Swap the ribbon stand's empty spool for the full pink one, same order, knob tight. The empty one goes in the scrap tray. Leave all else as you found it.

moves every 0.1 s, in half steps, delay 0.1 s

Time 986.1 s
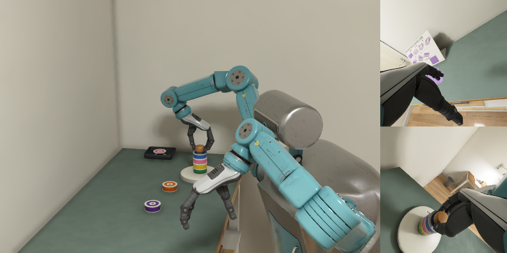C517 R506669719500600500598500481026t515524624i522564626m504566625e542601694 L509647529500600500596500529096t515512623i521394624m504394625e563618471

R499498498500460500500t500499500i500501500m500501500
R499498498500438500500i500501500m500502500
R499500498498410501500t499498500i500501500m500502500
R500500500498390501500t499498500i500502500m500503500e561498510
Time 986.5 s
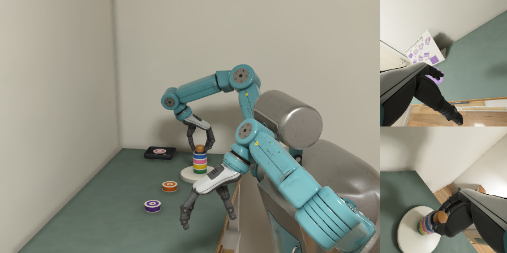C517 R505669718500600500597500523031t516521624i522567626m504568625e546599694 L509647528500600500596500529096t515512623i521394624m504394625e563618471

R500500500500380500500t499495500i500506500m500507500e584522531
R497500502500378500500i500509499e594540543
R496500501500378500500i499507499
R497498500501380502500t500500501i499503499
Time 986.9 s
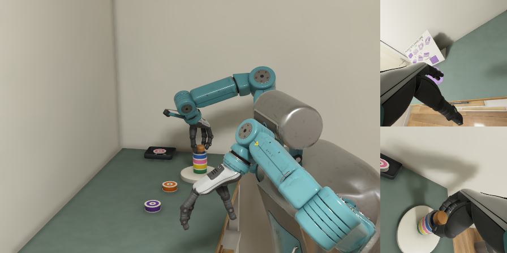C517 R505669719500600499544501590042t515517624i522575625m504574625e565605700 L509647529500600500596500529096t515512623i521394624m504394625e563618471

R500500497501380502500t500502500i499500500
R500500500500380500500
R500500500499380498500
R502500499500380500500e592610518
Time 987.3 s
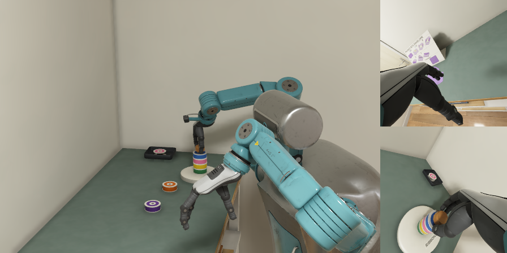C517 R505669718500600499460501592041t515519624i521575625m504575625e588618703 L509647528500600500596500529096t515512623i521394624m504394625e563619471

R502500499500384500500e567618521
R501500502500390500500e531628530
R500500500500392500500e495638541
R499500498500392500500e459636546
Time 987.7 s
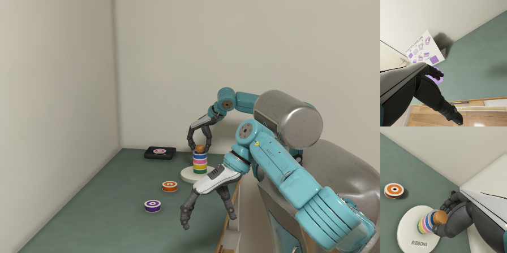C517 R505669718500600499406501535041t515519624i521575625m504575625e596645709 L509647528500600500596500529096t515512623i521394624m504394625e563619471

R502500499503388500500e442596539
R502500499503382500500
R502500499502378499500
R502500499502378499500
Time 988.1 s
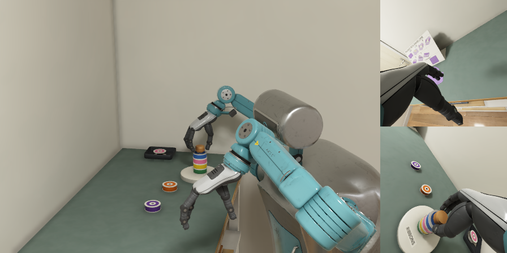C517 R505669718500600500411500454041t515519624i521575625m504575625e583658716 L509647528500600500596500529096t515512623i521394624m504394625e563618471

R500500500502378499500e420460522
R501500502502378499500e430426513
R501500502500390500500e437420505
R500500500500414500500e447438501
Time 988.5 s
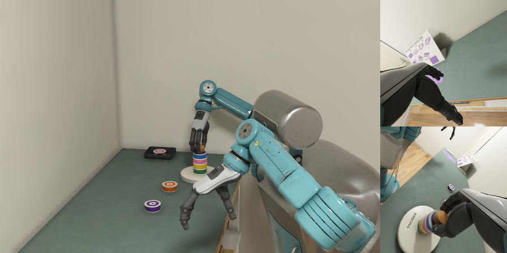C517 R506669718500600500476500403041t515519624i521575625m504575625e568647719 L509647528500600500596500529096t515512623i521394624m504394625e563618471

R500500500500432500500e456452497
R501500502500438500500e467442489
R501502502500438500500e466418480
R501500502501436502500e464404469
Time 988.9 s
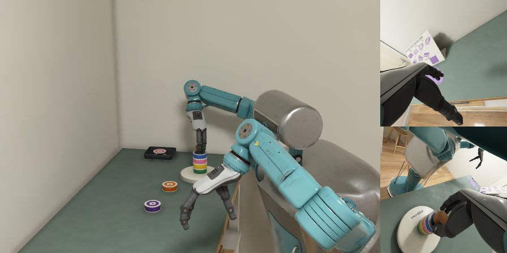C517 R506669718500600499523499403041t515519624i521575625m504575625e560634717 L509647528500600500596500529096t515512623i521394624m504394625e563618471

R500500500501434502500e457408464
R498500501502434499500e455420461
R498500501502430499500e454432459
R500502500500428500500e461446462
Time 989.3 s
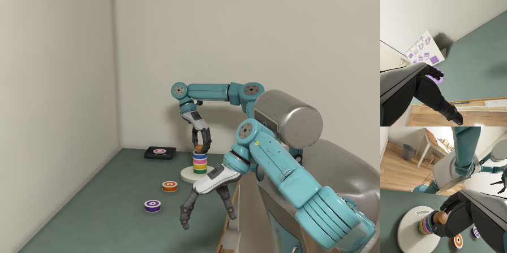C517 R506669718500600500566500425041t515519624i521575625m504575625e550617709 L509647528500600500596500529096t515512623i521394624m504394625e563618471

R500502500500442500500e476466473
R500500500500462500500
R501498502500482500500e497494495
hold
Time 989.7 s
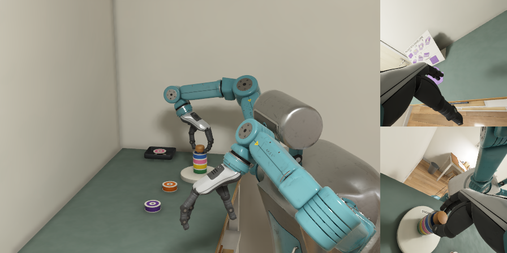C517 R506669718500600500585500448041t515519624i521575625m504575625e547613706 L509647528500600500596500529096t515512623i521394624m504394625e563618471

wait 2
Rt500501500i500498500m500498500
R500502500500502500500t500504500i500495500m500495500
Rm500495500
R500500500500502500500t500504500i500495500m500495500
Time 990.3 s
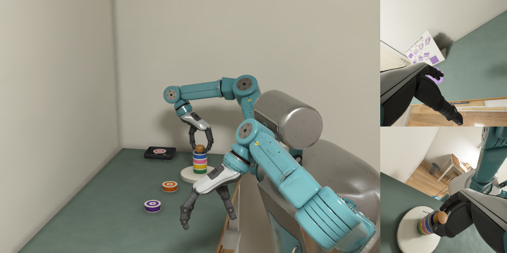C517 R506669718500600500585500447035t515521624i521571625m504571625e547612706 L509647528500600500596500529096t515512623i521394624m504394625e563619471

R500500500500508500500t500498500i500495500m500495500
R500500500500516500500t500498500i500495500m500495500
R500500500500538500500i500495500m500495500
R500500500501562502500t500501500i500499500m500499500
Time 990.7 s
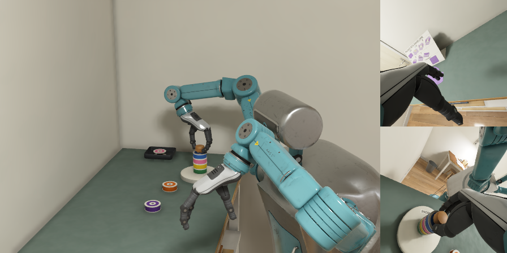C517 R506669718501600500577500436032t515520624i521567626m504567626e548613706 L509647528500600500596500529096t515512623i521394624m504394625e563619471

R499500498501590502500t501509499i500496499m500498499e536506509
R499500498500610503500t501516497i500492497m500495497e564524521
R497500500498620501500t502519495i499488496m500493497e590544530
R497500500500622500500t501517496e607558527
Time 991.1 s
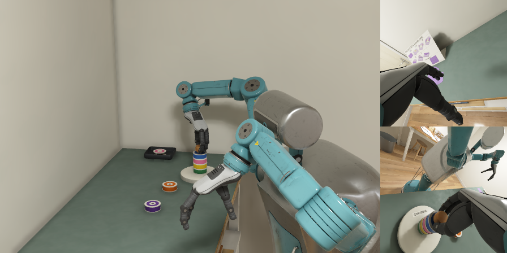C517 R506669718500600501515501401027t515524624i522566625m504567625e560617710 L509647528500600500596500529096t515512623i521394624m504394625e563619471

R497500500500622500500t501517496i499487496m500491497e615562517
R497500500500622500500e616566504
R498500501498622501500e610566493
R498500501501622502500e599564484
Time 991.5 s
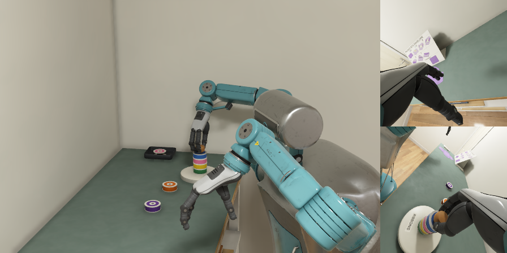C517 R505669717501600500434501425026t516525624i521566625m504566625e582630711 L509647528500600500596500529096t515512623i521394624m504394625e563618471

R500500503501620502500e584558480
R498498504501618502500e567538477
R498498504501612502500e549514475
R500500503501606502500e529504482
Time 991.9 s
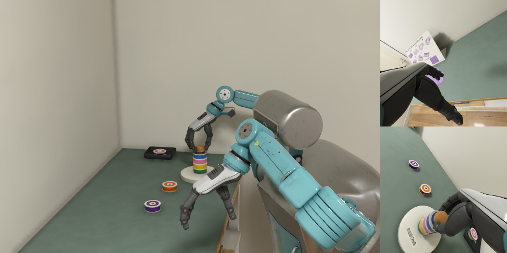C517 R505669717501600499400501498026t516525624i521566625m504566625e596638707 L509647528500600500596500529096t515512623i521394624m504394625e563618471

R500500503501604502500e509502496
R501500504501606502500e482510516
R502500503503612500500e457492523
R502498503502618499500
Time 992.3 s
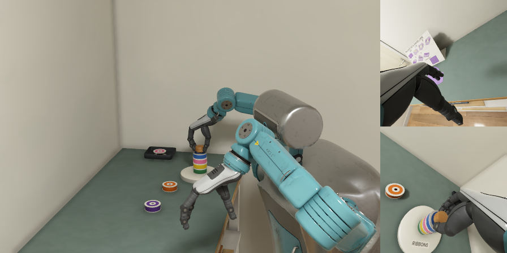C517 R505669718500600499427501568026t516525624i522566625m504566625e594638709 L509647528500600500596500529096t515512623i521394624m504394625e563618471

R502498503500620500500
R502498503500622500500e402426511
R504498502502620499500
R503500500502616499500t499518496
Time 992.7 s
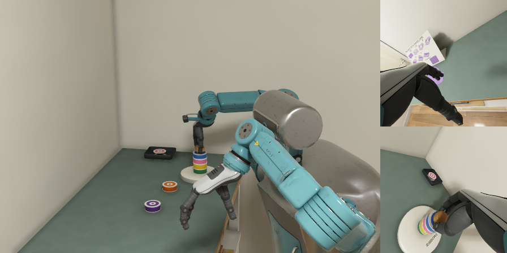C517 R505669718500600499504501600026t516524624i522565625m504566625e575624711 L509647529500600500596500529096t515512623i521394624m504394625e563618471

R504500499502614499500e408442484
R506500501502614499500e416408451
R504500499502614499500e418404436
R503500498500618500500e418428440
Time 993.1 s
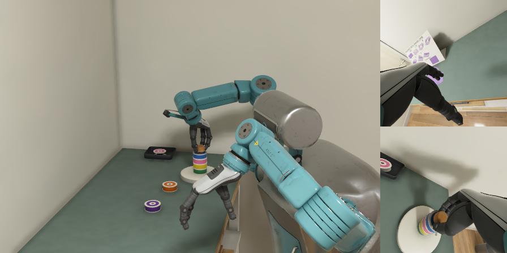C517 R505669719500600500576500565026t516524624i522565625m504566625e557608703 L509647528500600500596500529096t515512623i521394624m504394625e563618471

R503500498500616500500e429462459
R502500496500604500500e442478470
R500498497500584500500e458486476
R500498497501558502500
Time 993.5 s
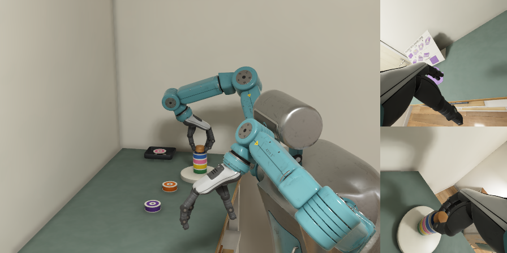C517 R506669719500600500600500497026t515524624i522565625m504566625e544602697 L509647529500600500596500529096t515512623i521394624m504394625e563618471

R499500498501536502500e481490484
R499498498498518501500
R499498498
hold
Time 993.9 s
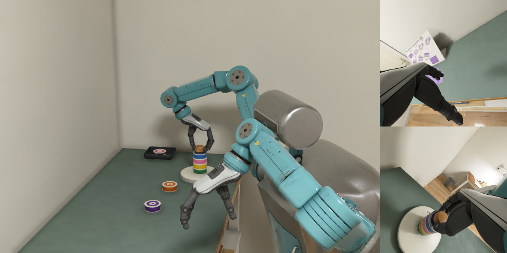C517 R506669719500600500598500480026t515524624i522565625m504566625e541601695 L509647529500600500596500529096t515512623i521394624m504394625e563618471

R499498498501498502500
hold
hold
R499500498498492501500t500509498i499494499m501496499
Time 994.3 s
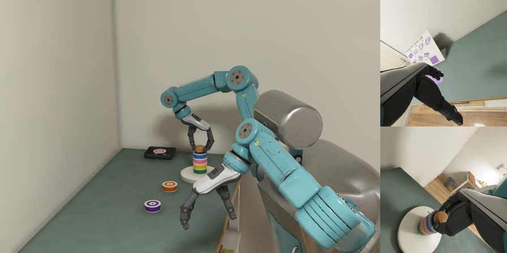C517 R506669719500600501598500480026t515524624i522565625m504566625e542601694 L509647529500600500596500529096t515512623i521394624m504394625e563618471

R499500498498482501500t500499500i500499500m500499500
R499500498498462501500i500501500m500501500
R499500498500440500500t499498500i500501500m500502500
R497500500500416500500t499499500i500502500m500503500
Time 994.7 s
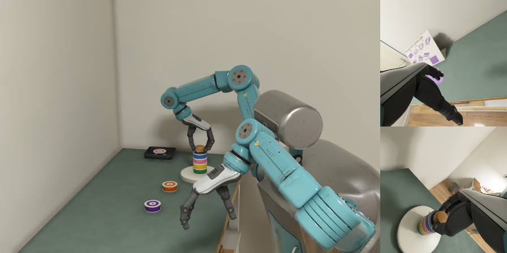C517 R506669718500600500600500506030t516522625i522567625m504567626e544600694 L509647528500600500596500529096t515512623i521394624m504394625e563618471

R498500501500398500500t499498500i500502500m500503500e555498508
R500500500498390501500t499495500i500507500m500507500e576516527
R498500501498390501500t500497500i500508500e588534541
R498500501500392500500i500506500e591550546
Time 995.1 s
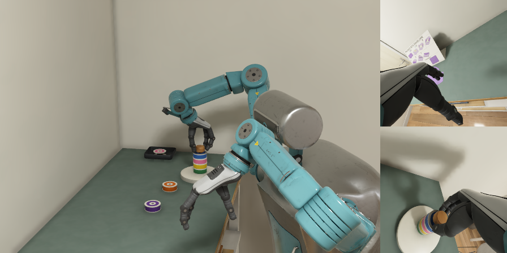C517 R505669718500600499568500573040t515518625i522573626m504573626e558603699 L509647528500600500596500529096t515512623i521394624m504394625e563618471

R497498500501392502500i500502500e597558539
R497500500501390502500t500501500
R500500500500390500500
R502500499500390500500
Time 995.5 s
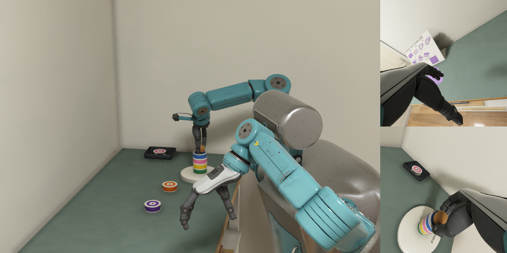C517 R505669718500600500496500600041t515519624i522575625m504575626e578614704 L509647528500600500596500529096t515512623i521394624m504394625e563619471

R502498499500392500500
R502500499500396500500e576608517
R500500500500398500500e544648538
R500502500500396500500e505672545
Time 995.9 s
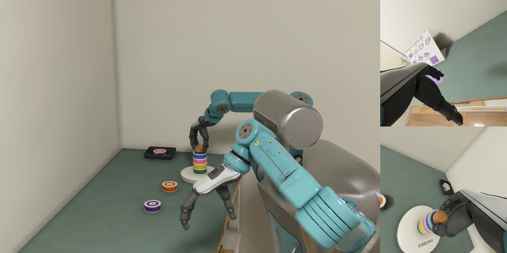C517 R505669718500600499428500570041t515519625i522575625m504575626e594637708 L509647528500600500596500529096t515512623i521394624m504394625e563618471

R500500500502392499500e473658538
R500500497502390499500e460608526
R500500497502390499500
R502500499500400500500e454526518
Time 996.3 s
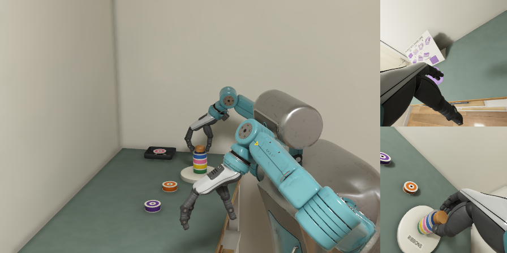C517 R505669718500600500400500499041t515519625i522575625m504575626e588660714 L509647528500600500596500529096t515512623i521394624m504394625e563618471

R501498502500412500500
R500500500501436502500e469496512
R500500500503460500500
R503500500502480499500
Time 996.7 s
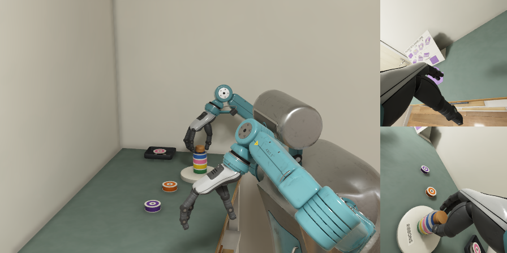C517 R505669718500600500412500453041t515519625i522575625m504575626e581661717 L509647528500600500596500529096t515512623i521394624m504394625e563618471

R500500500
hold
hold
R500500500500502500500t500502500i500498500m500497500
R500500500500504500500t500505500i500495500m500494500
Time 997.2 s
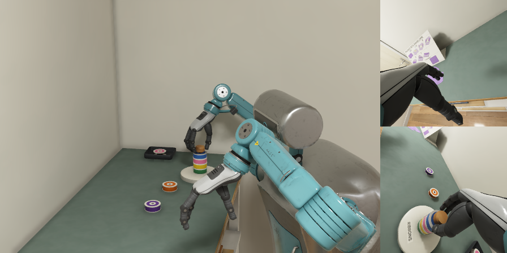C517 R505669718500600500413500450041t515519625i522575625m504575626e580661717 L509647528500600500596500529096t515512623i521394624m504394625e563618471

Rt500505500i500495500
Rt500505500i500495500m500494500
Rt500505500i500495500m500494500
Rt500499500i500495500m500494500
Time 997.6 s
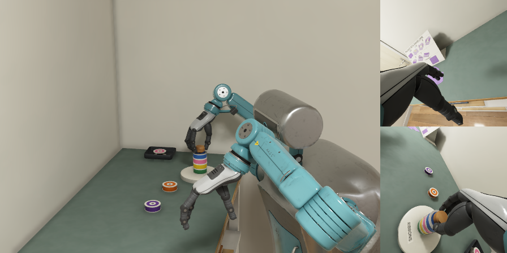C517 R505669718500600500413500451030t515524625i522569626m504568626e581661717 L509647528500600500596500529096t515512623i521394624m504394625e563618471

R500500500500506500500t500502500i499499500m500498499
R500500500500516500500t500507498i499497499m501498498
R501502502500540500500t501512497i499496498m501497498
R501500502500564500500t501513497i500494498
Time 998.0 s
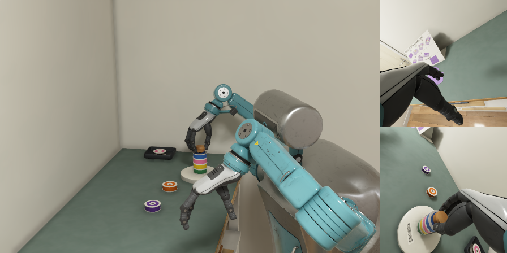C517 R505669718500600500407500464028t514524624i521568625m504568625e583660716 L509647528500600500596500529096t515512623i521394624m504394625e563618471

R500500500500590500500t502511498i500493499m500495499e549484480
R499500498500608500500t502507499i500495499m500496499e536484485
R499500498500618500500t503508499i500494499e513476494
R497500500501618502500t503509498
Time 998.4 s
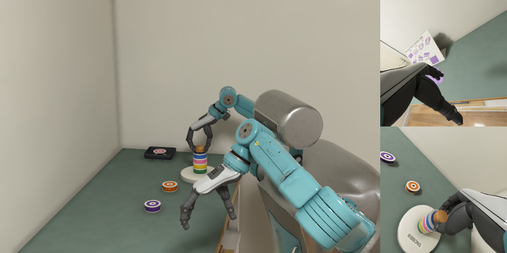C517 R505669718501600500406501535028t514525624i521568625m504567626e590656713 L509647528500600500596500529096t515512623i521394624m504394625e563618471

R498498501501612502500t503510498i499493499m500496499e476440507
R500498500500606503500e460428509
R498500501498608501500
R497500500500614500500
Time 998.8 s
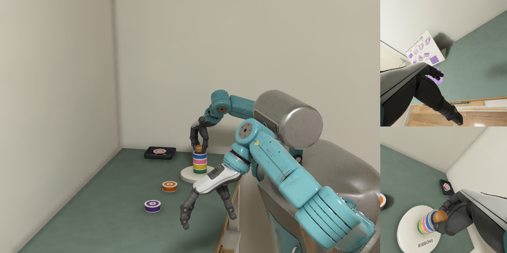C517 R505669718500600500458500591027t515525624i521568626m504567626e583642715 L509647528500600500596500529096t515512623i521394624m504394625e563618471

R497500500500612500500e405436511
R498500501500604500500e421418492
R500500500499598498500e433404474
R500500500499604498500e430402464
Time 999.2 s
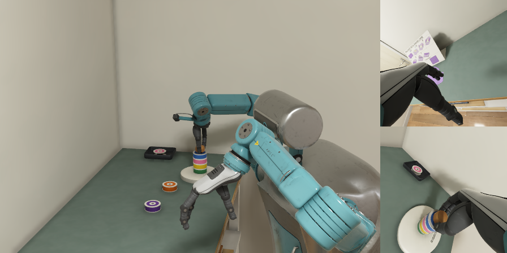C517 R505669718500600500532500595027t514525624i521568626m504567626e567626714 L509647528500600500596500529096t515512623i521394624m504394625e563618471

R501500502499614498500t504509498i500495498m500497499e426398447
R501500502500620500500t504508498m500498499e422390428
R500498500503618500500t505508498e420408425
R498498501501604502500t506510498e434450449
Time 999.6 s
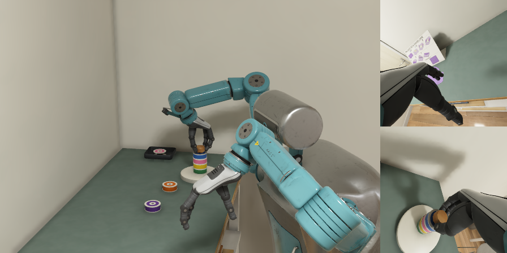C517 R505669718501600500591499540028t513524624i522568625m504566625e551605701 L509647528500600500596500529096t515512623i521394624m504394625e563618471

R500498503501586502500t506511498i499494499m500498499e451476466
R501498502500560500500t507512498m500497499
R502500499500536500500t503510498m500495499
R500500497498518501500t502510498
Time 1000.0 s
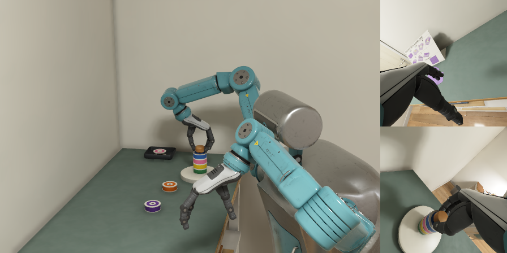C517 R505669719500600501600500495027t517525624i522568625m504568626e544602696 L509647529500600500596500529096t515512623i521394624m504394625e563619471

Rt501510498
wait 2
Rt501505499i500497499m500497499
R500498497t501500500i500499500m500499500
Rt500499500i500501500m500501500
R500498497t500498500i500502500m500502500
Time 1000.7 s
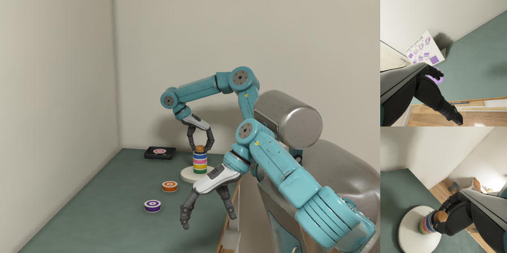C517 R505669718500600501600500492030t517524624i522568626m503569626e543603696 L509647528500600500596500529096t515512623i521394624m504394625e563619471

Rt500498500i500502500m500502500
R500496497t500497500i500502500m500503500
R502482499t499492500i499508500m500508500
R502464499500498500500t499487500i499515499m500513499
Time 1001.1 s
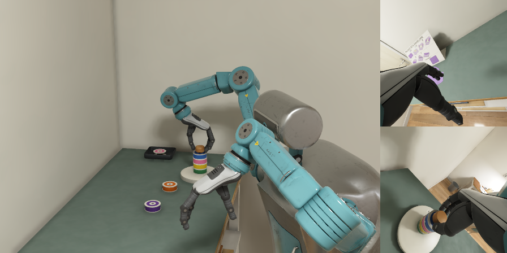C517 R505667718500600500600500492037t516521624i522572626m503573626e544602696 L509647528500600500596500529096t515512623i521394624m504394625e563619471

R502446496500486500500t499483500i499517500m501516499
R506440491500472500500t500482500i500517500m501517499
R508448484500454500500t500482500i500516500m501517500
R511462480500440500500t500488500
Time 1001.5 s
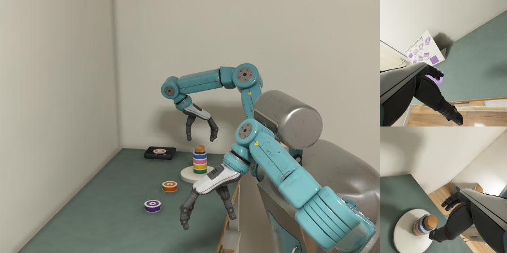C517 R506656716500600500599500511078t515500625i521594626m504593626e548598692 L509647528500600500596500529096t515512623i521394624m504394625e563619471

R512470479500432500500m500506500
R512470479500430500500t500499500
R512470479500430500500e560506509
R512470479500430500500e560516519
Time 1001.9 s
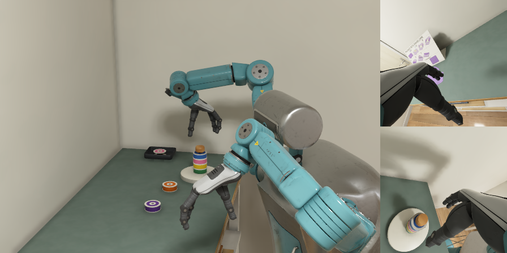C517 R509650712500600500582500558090t515494625i521599625m504599626e560597692 L509647528500600500596500529096t515512623i521394624m504394625e563618471

R512474479499434498500e557520518
R512476482500440500500e550520511
R508482484500454500500e539516509
R505486489500468500500e525512507
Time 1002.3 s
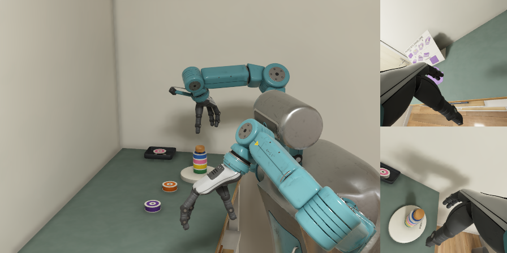C517 R511645708500600500550500587090t515494625i521599625m504599626e570601695 L509647528500600500596500529096t515512623i521394624m504394625e563618471

R504492495499484498500
R500498497500494500500
hold
R500500500500500500500
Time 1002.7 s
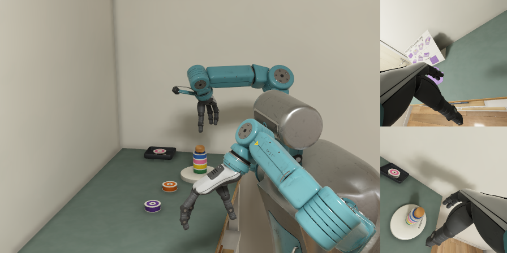C517 R511644707500600500543500590090t515494625i521599625m504599626e572602695 L509647528500600500596500529096t515512623i521394624m504394625e563618471

hold
hold
hold
hold
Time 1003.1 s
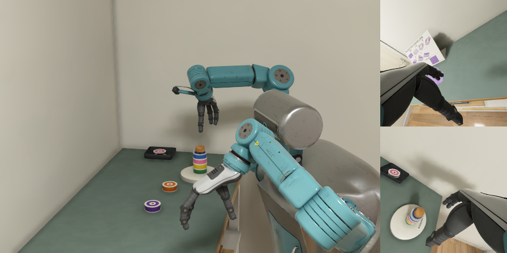C517 R511644707500600500543500590090t515494625i521599625m504599626e572601695 L509647528500600500596500529096t515512623i521394624m504394625e563618471

hold
hold
hold
hold
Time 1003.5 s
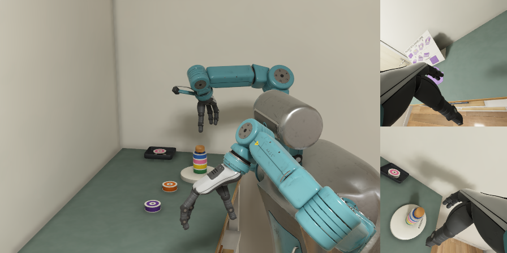C517 R511644707500600500543500590090t515494625i521599625m504599626e572601695 L509647528500600500596500529096t515512623i521394624m504394625e563618471

done
